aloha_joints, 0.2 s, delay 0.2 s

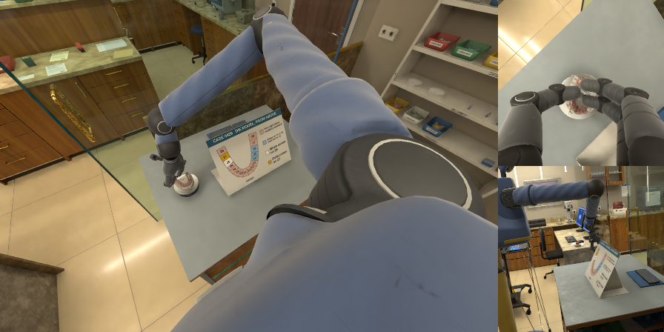R joints 93 39 -120 115 -55 -25 -142, 717 -173 989, 29 6 -95, 52 -85 11, 0, tips 0 -12 159, 15 8 160, -15 13 161. Torso joints 917. Base. Head -45 52. Camera 111 -60 1725, 43 -43 -79, -71 -71 0
[1.626, 0.686, -2.090, 2.009, -0.955, -0.431, -2.480, 0.00, 0.000, -0.012, 0.159, 0.015, 0.008, 0.160, -0.015, 0.013, 0.161, 0.917, 0.000, 0.000, 0.000, -0.787, 0.906]

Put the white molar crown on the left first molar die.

[1.612, 0.684, -2.092, 2.009, -0.941, -0.448, -2.486, 0.00, 0.000, -0.010, 0.157, 0.015, 0.008, 0.160, -0.015, 0.009, 0.159, 0.917, 0.000, 0.000, 0.000, -0.786, 0.906]
